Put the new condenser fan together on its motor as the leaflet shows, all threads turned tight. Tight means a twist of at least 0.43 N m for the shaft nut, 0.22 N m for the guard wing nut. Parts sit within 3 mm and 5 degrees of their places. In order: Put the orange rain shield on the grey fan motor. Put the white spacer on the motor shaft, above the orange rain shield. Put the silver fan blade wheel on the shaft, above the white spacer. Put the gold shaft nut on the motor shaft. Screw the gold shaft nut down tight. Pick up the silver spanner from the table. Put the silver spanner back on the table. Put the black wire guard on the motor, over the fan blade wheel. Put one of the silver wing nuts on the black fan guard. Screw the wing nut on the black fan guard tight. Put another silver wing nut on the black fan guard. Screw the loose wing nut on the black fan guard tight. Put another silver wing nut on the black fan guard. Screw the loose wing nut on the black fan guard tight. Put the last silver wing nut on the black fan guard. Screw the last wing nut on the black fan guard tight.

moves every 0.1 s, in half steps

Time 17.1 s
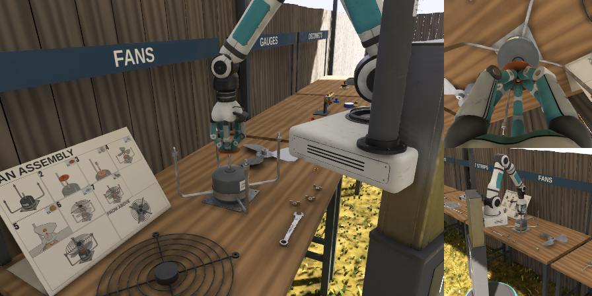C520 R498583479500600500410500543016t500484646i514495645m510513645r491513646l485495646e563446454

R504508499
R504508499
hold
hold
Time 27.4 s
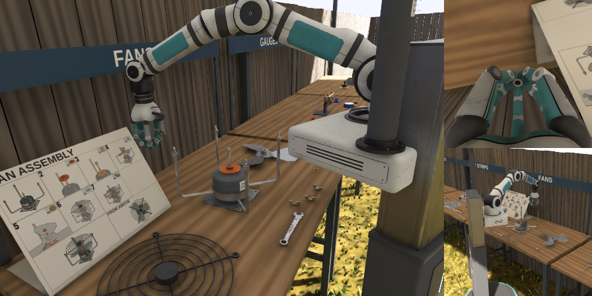C520 R430582497499600500401499515012t500485645i513496645m508511645r492512645l487495645e521487466

R572426481500514500500
R592444477501514498500m495490494r507489493
R606464472501514498500
R611478469500514500500
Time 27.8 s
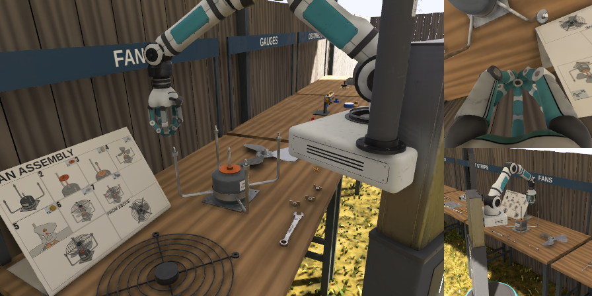C520 R449572492499600501403499525012t500485645i513495645m508511645r492512645l487495645e535466462

R613488470498514499500
R613494470499514498500
R613498470499514498500
R613500470501514498500
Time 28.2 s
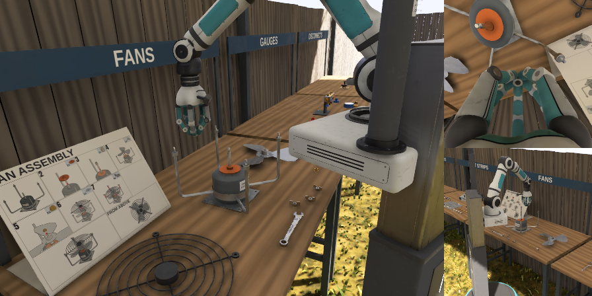C520 R473571485500600500406500535012t500485645i513495645m508511645r492512645l487495645e551453457

R611504469500512500500
R606508472500510500500r506488493
R592514477499508498500
R574518482499506498500
